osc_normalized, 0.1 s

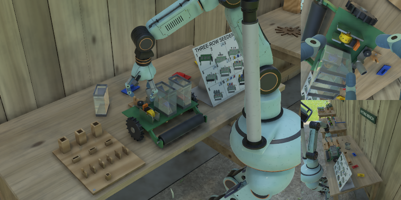R 341 294 235, 10 -10 -99, 96 -26 12, 80, tips 0 -48 146, 42 24 146, -42 24 146. Base. Camera -455 1340 1054, 50 -68 -55, -82 -57 -4

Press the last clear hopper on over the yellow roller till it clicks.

[0.000, 0.000, 0.000, 0.000, 0.000, 0.000, -0.13, 0.000, 0.000, 0.000, 0.000, 0.000, 0.000, 0.000, 0.000, 0.000, 0.023, 0.084, -0.001]
